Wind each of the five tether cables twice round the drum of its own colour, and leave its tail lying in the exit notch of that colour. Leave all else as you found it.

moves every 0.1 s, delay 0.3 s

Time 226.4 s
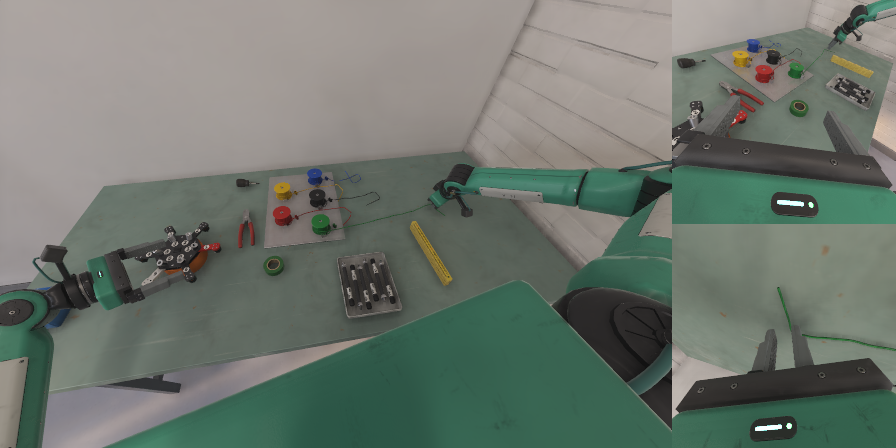C550 R602657403512589544417533455020e643564311 L409616319569531566569500428110e385640199 E480550

R493473497504533512500
R490474496506544516500
R489480496508549518500
R487485497509551519500e494498509
R486486498510551519500
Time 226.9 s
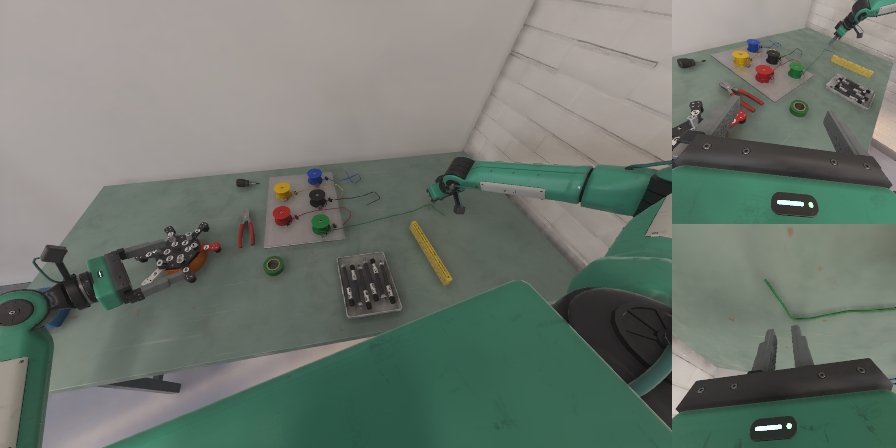C550 R600650402515589543403523487020e643564310 L409616319569531566569500428110e385640199 E480550

R485487499510551518500
R485489498511551518500
R485490498512551518500
R486491499513551517500
R486493499514551517500e487502515
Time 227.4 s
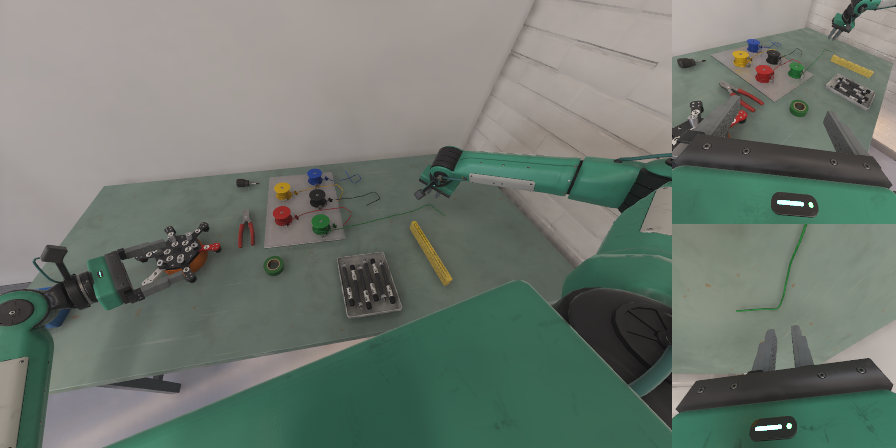C550 R593642401524588540432485572020e641564314 L409617319569531566569500428110e385640199 E480550

R487494499515551516500
R488494499515551516500
R489496498516551515500
R491497498517551514500
R491499498517551514500
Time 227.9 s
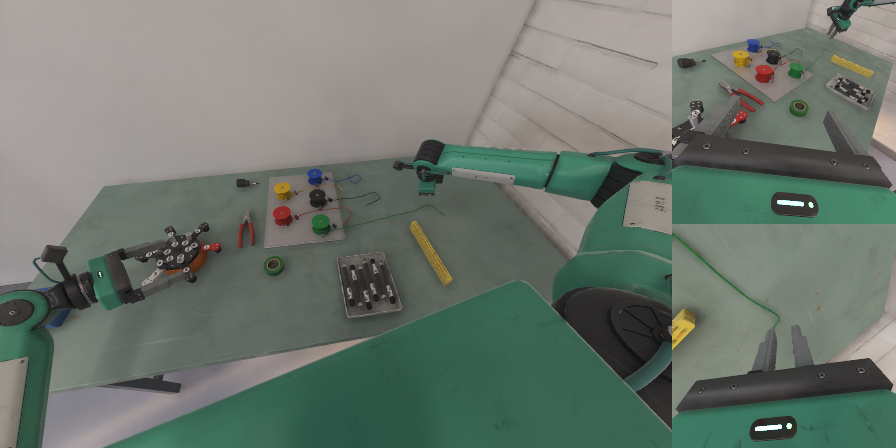C550 R585639401533587536525456586020e635566321 L409617319569531566569500428110e385640199 E480550

R492500497518551513500e488505511
R493500496519550512500
R495500496520550512500
R496503495520551511500
R498504495520551510500
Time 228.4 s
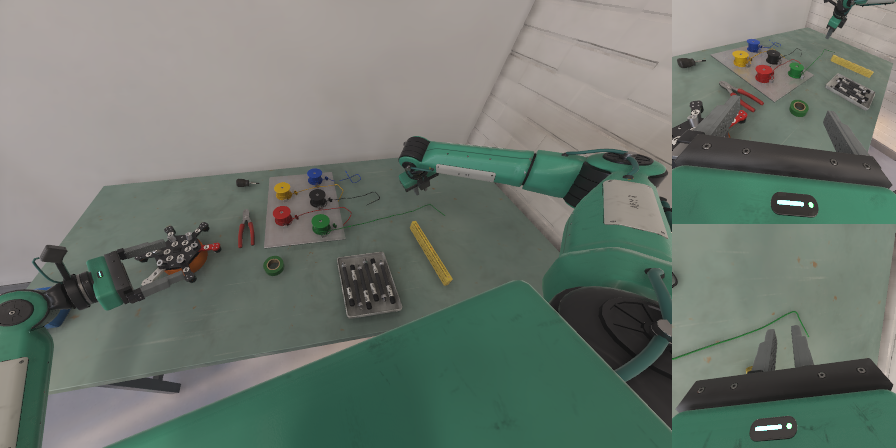C550 R581638400541587528589455511020e629569327 L409616319569531566569500428110e385639199 E480550

R498505495521550509500
R499505495522550508500
R499505495520545507500e492509504
R500503496512527504500
R501500498504510501500
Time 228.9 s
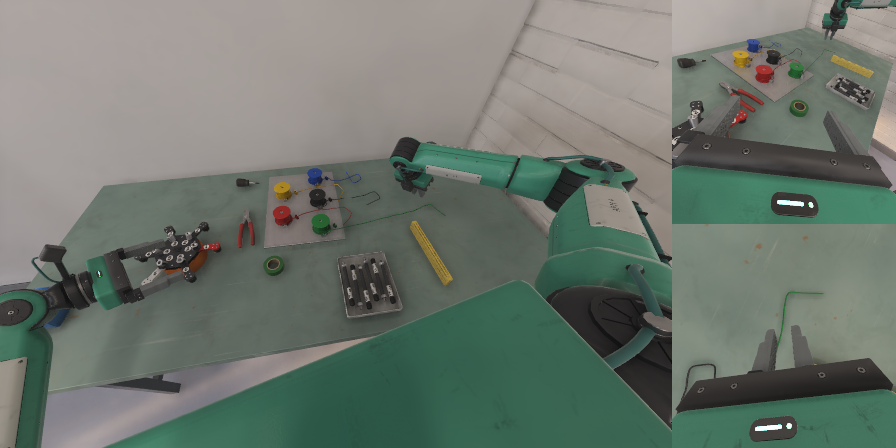C550 R579641398548586519553489416020e624577330 L409616319569531566569500428110e385640199 E480550

hold
hold
R516506507498497505500
R531514514496495511500
R534522515493492518500
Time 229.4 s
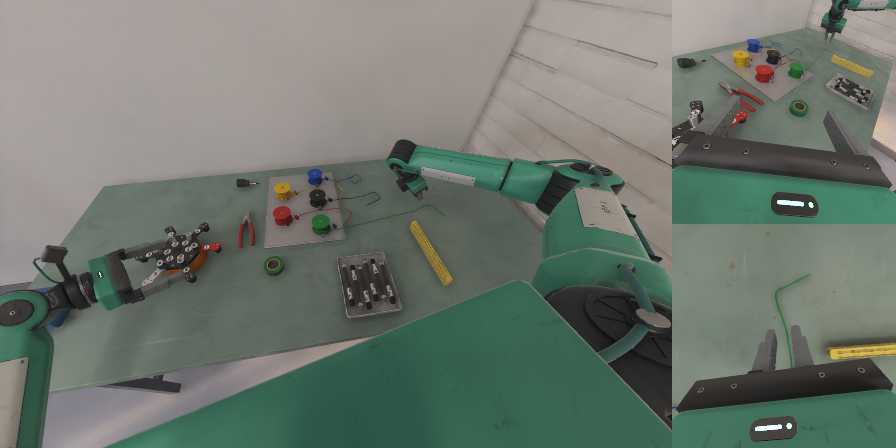C550 R579642397549586516531500405020e623578330 L409617319569531566569500428110e385640199 E480550

R526527512491490522500
R517530508494493517500
R510531505498496509500
R504526501
R501519499
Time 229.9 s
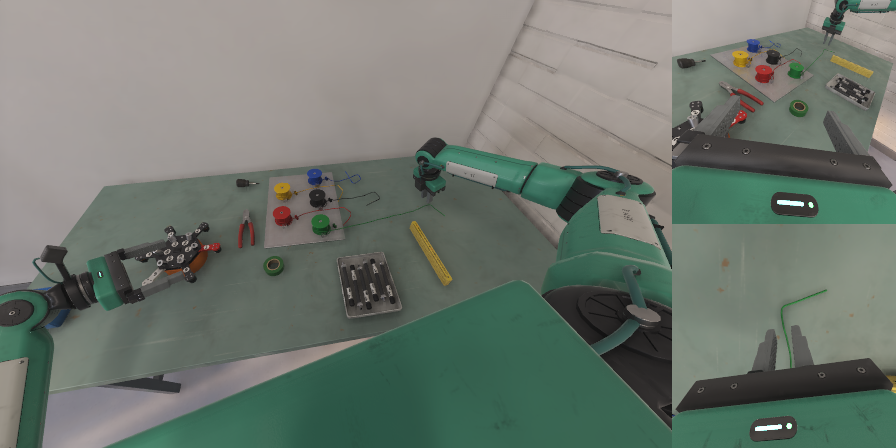C550 R592653404523597510542499409020e630578324 L409617319569531566569500428110e385640199 E480550

R500509499500500500500
R500504499500500500480
hold
hold
hold
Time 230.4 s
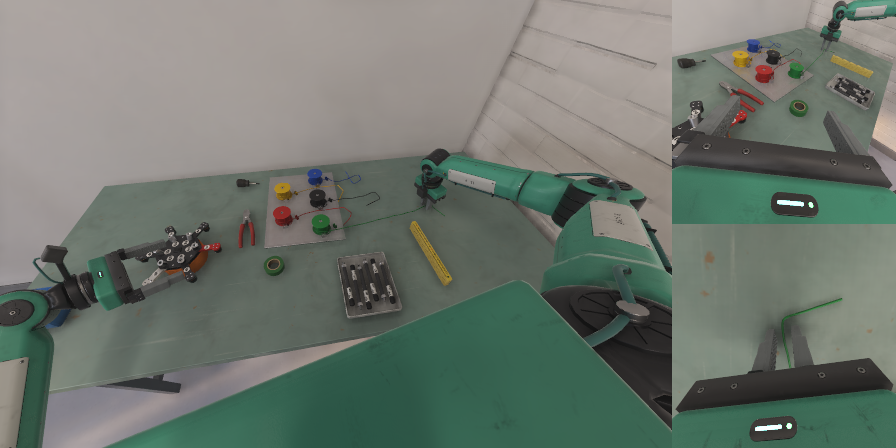C550 R594663405518598509544500410019e630581324 L409617319569531566569500428110e385640199 E480550

hold
hold
R496484501
R492464500502499499500
R485446497503497497500
R477439494504496497500e502481503
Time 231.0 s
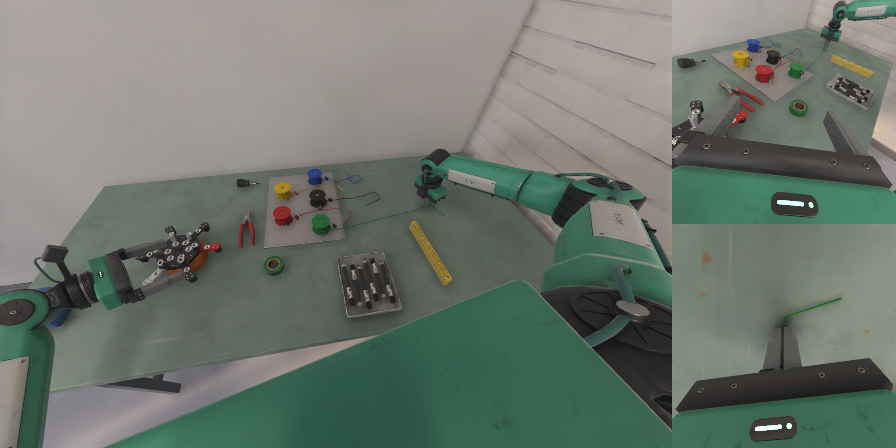C550 R594663405518598509544500410001e630581324 L409617319569531566569500428110e385640200 E480550

R472437494506495496500e500482504
R469439495507493496500e497485506
R469440496509492497500e498485505
R471438497511491498500e498487504
R474436495512491500500e502487500
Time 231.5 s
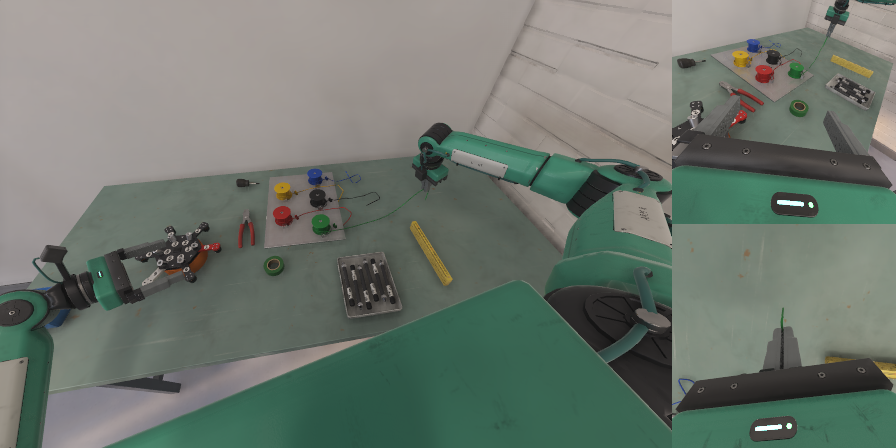C550 R585636404522596517549504413001e632573323 L409616319569531566569500428110e385640199 E480550

R475436493512490502500
R475437491512490505500
R474438491511489506500
R469440496509487506500
R465447501507486506500
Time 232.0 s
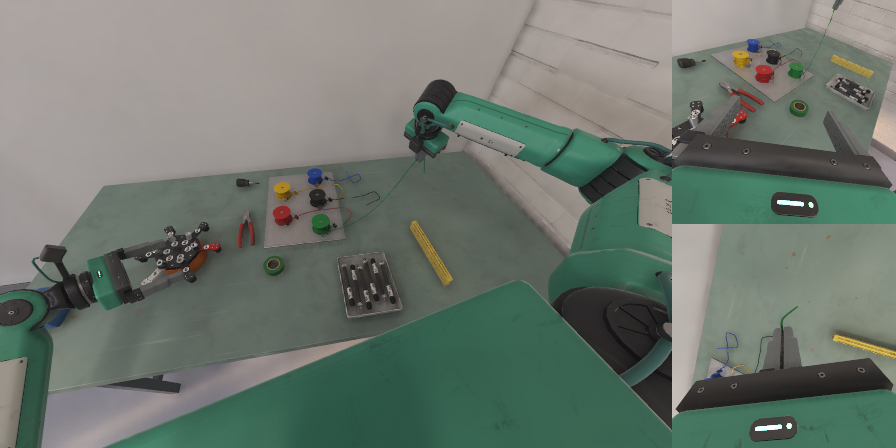C550 R569603401519590539563520425001e633565324 L409616319569531566569500428110e385640199 E480550

R476468502504490504500
R491488501502496501500
hold
hold
hold
